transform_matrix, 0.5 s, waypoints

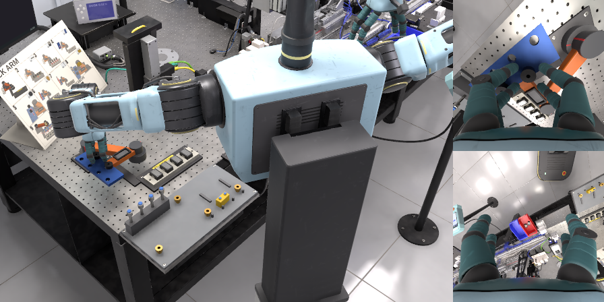R 290 -347 497, 0 0 -100, 0 100 0, 112, tips 19 -66 131, 19 66 131, -19 66 131, -19 -66 131. L 488 424 116, 0 0 -100, 99 -13 0, 30, tips 19 23 131, 19 -23 131, -19 -23 131, -19 23 131. Base. Camera -758 396 1180, 71 -22 -67, -30 -95 0
right matrix: -1.000 0.000 -0.002 0.290 0.000 1.000 0.001 -0.347 0.002 0.001 -1.000 0.497; gripper: 0.112; thumb: 0.019 -0.066 0.131; index: 0.019 0.066 0.131; middle: -0.019 0.066 0.131; ring: -0.019 -0.066 0.131
left matrix: 0.130 0.991 -0.003 0.488 0.991 -0.130 -0.001 0.424 -0.002 -0.003 -1.000 0.116; gripper: 0.030; thumb: 0.019 0.023 0.131; index: 0.019 -0.023 0.131; middle: -0.019 -0.023 0.131; ring: -0.019 0.023 0.131
base: 0.000 0.000 0.000

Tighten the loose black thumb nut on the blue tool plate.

right matrix: -1.000 0.000 -0.003 0.290 0.000 1.000 0.002 -0.347 0.003 0.002 -1.000 0.496
left matrix: -0.915 0.403 -0.004 0.495 0.403 0.915 -0.001 0.428 0.003 -0.002 -1.000 0.116; thumb: 0.019 0.024 0.131; ring: -0.019 0.022 0.131
